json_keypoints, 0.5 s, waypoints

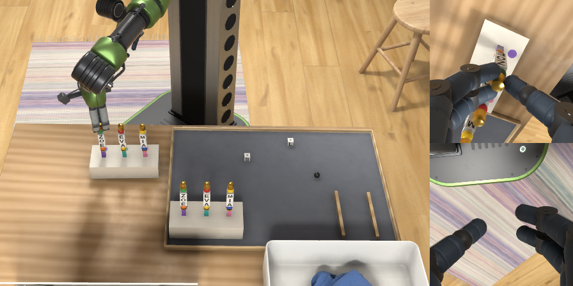R 74 -199 641, 0 -1 -100, 100 0 0, 27, tips 0 -23 145, 12 22 147, -12 22 147. L 635 277 987, 0 0 -100, -52 -86 0, 4, tips 0 11 145, 12 -9 146, -12 -10 146. Base. Camera 1330 1181 2102, -54 -42 -73, -63 78 2
{"right": {"points": [73.4, -198.0, 760.6, 49.9, -198.8, 640.6, 97.3, -198.6, 640.6], "thumb": [0.0, -22.9, 145.5], "index": [11.5, 21.6, 146.7], "middle": [-11.5, 21.6, 146.7]}, "left": {"points": [635.3, 277.1, 1106.7, 628.6, 267.3, 986.7, 640.8, 287.5, 986.7], "thumb": [0.0, 10.8, 144.9], "index": [11.5, -9.3, 146.4], "middle": [-11.5, -10.5, 146.4]}, "base": [0.0, 0.0, 0.000]}

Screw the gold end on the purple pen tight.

{"right": {"points": [73.2, -198.2, 760.6, 49.9, -199.0, 640.5, 97.1, -198.9, 640.6], "thumb": [0.0, -23.1, 145.6], "index": [11.5, 21.2, 147.1], "middle": [-11.5, 21.2, 147.1]}, "left": {"points": [637.0, 276.0, 1107.8, 633.1, 260.1, 987.9, 639.0, 291.6, 987.8], "thumb": [0.0, 14.7, 145.1], "index": [11.5, -13.1, 146.5], "middle": [-11.5, -14.2, 146.5]}, "base": [0.1, 0.1, 0.000]}
